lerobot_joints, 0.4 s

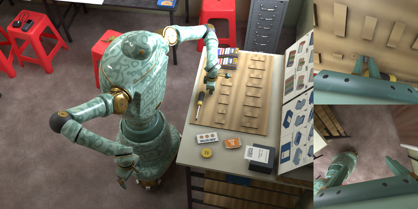R joints 36 126 -32 124 140 -84 36, 317 -474 228, 0 0 -100, 0 -100 0, 110. L joints 48 60 -56 132 102 -118 -60, 363 255 28, 0 1 -100, 29 -96 -1, 18. Torso joints 258. Base. Camera 871 -901 1701, -36 45 -82, 85 51 -9
{"right_j1.pos": 35.6, "right_j2.pos": 125.8, "right_j3.pos": -32.4, "right_j4.pos": 123.8, "right_j5.pos": 140.4, "right_j6.pos": -83.5, "right_j7.pos": 35.8, "right_grip.pos": 100, "left_j1.pos": 48.0, "left_j2.pos": 59.8, "left_j3.pos": -56.1, "left_j4.pos": 132.0, "left_j5.pos": 101.8, "left_j6.pos": -117.6, "left_j7.pos": -60.4, "left_grip.pos": 16, "t1.pos": 257.6, "forward.pos": 0.0, "left.pos": 0.0, "turn_left.pos": 0.0}

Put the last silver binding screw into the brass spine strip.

{"right_j1.pos": 35.6, "right_j2.pos": 125.9, "right_j3.pos": -32.4, "right_j4.pos": 123.8, "right_j5.pos": 140.4, "right_j6.pos": -83.5, "right_j7.pos": 35.7, "right_grip.pos": 100, "left_j1.pos": 47.7, "left_j2.pos": 59.9, "left_j3.pos": -55.9, "left_j4.pos": 132.1, "left_j5.pos": 101.5, "left_j6.pos": -117.1, "left_j7.pos": -60.9, "left_grip.pos": 0, "t1.pos": 257.6, "forward.pos": 0.0, "left.pos": -0.1, "turn_left.pos": 0.0}
